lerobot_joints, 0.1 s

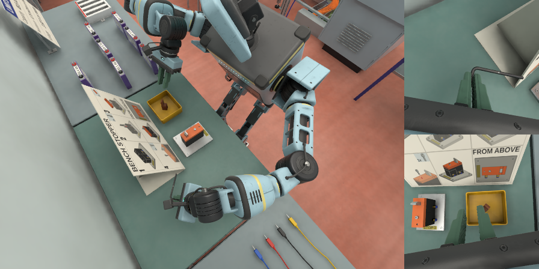R joints 152 41 -84 124 -84 92 80, 447 -137 214, 47 4 -88, 8 -100 -1, 20. L joints 124 38 -81 65 -75 72 -28, 698 224 98, 29 -48 -83, -82 -58 5, 4. Torso joints 347. Base. Camera 671 345 810, -28 -31 -91, -73 68 -1
{"right_j1.pos": 152.2, "right_j2.pos": 40.7, "right_j3.pos": -84.4, "right_j4.pos": 123.7, "right_j5.pos": -83.7, "right_j6.pos": 92.4, "right_j7.pos": 79.5, "right_grip.pos": 18, "left_j1.pos": 123.8, "left_j2.pos": 37.8, "left_j3.pos": -80.8, "left_j4.pos": 64.7, "left_j5.pos": -74.7, "left_j6.pos": 72.0, "left_j7.pos": -28.3, "left_grip.pos": 4, "t1.pos": 346.7, "forward.pos": 0.0, "left.pos": 0.0, "turn_left.pos": 0.0}

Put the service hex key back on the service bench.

{"right_j1.pos": 152.3, "right_j2.pos": 40.7, "right_j3.pos": -84.4, "right_j4.pos": 123.7, "right_j5.pos": -83.6, "right_j6.pos": 92.5, "right_j7.pos": 79.5, "right_grip.pos": 18, "left_j1.pos": 123.6, "left_j2.pos": 31.7, "left_j3.pos": -83.3, "left_j4.pos": 54.7, "left_j5.pos": -79.1, "left_j6.pos": 69.7, "left_j7.pos": -24.5, "left_grip.pos": 0, "t1.pos": 346.7, "forward.pos": 0.2, "left.pos": 0.2, "turn_left.pos": 0.0}
